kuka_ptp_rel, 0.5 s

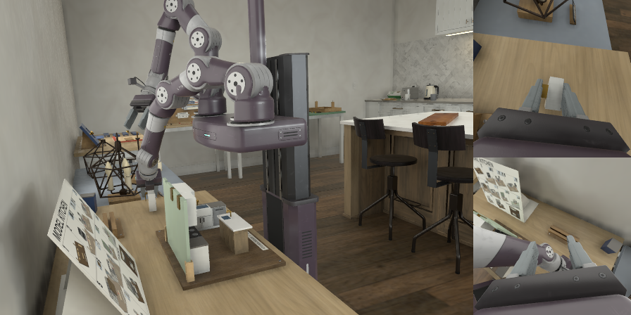R joints 49 -2 28 135 71 45 28, 320 -261 1161, 52 42 -74, 64 -77 1, 58. L joints -61 76 22 52 105 22 46, 280 -368 876, -6 -65 -76, -100 9 -1, 38. Torso joints 860. Base. Camera 468 1127 1276, -35 -92 -19, -93 37 -5

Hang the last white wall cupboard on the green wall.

L: PTP_REL {A1 5.25, A2 -28.43, A3 26.95, A4 13.38, A5 18.52, A6 7.71, A7 -24.74}
L: GRIP(28.1)
